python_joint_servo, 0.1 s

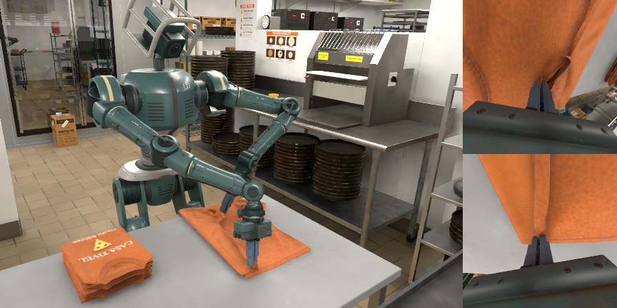R joints 66 -18 -83 23 -133 71 46, 597 24 27, 28 -19 -94, -1 98 -20, 4. L joints 71 60 -121 126 60 -31 73, 271 133 27, 0 -51 -86, 0 -86 51, 3. Torso joints 454. Base. Camera 1329 -556 675, -78 53 -32, 56 83 2
right.servo_j([1.147, -0.309, -1.452, 0.396, -2.313, 1.232, 0.804])
right.gripper.move(0.004)
left.servo_j([1.243, 1.039, -2.105, 2.196, 1.054, -0.539, 1.270])
left.gripper.move(0.003)
torso.move(0.454)
base.move(0.000, 0.000, 0.000)

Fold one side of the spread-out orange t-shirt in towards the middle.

right.servo_j([1.146, -0.313, -1.446, 0.391, -2.307, 1.221, 0.802])
right.gripper.move(0.009)
left.servo_j([1.261, 1.062, -2.127, 2.183, 1.123, -0.504, 1.193])
left.gripper.move(0.008)
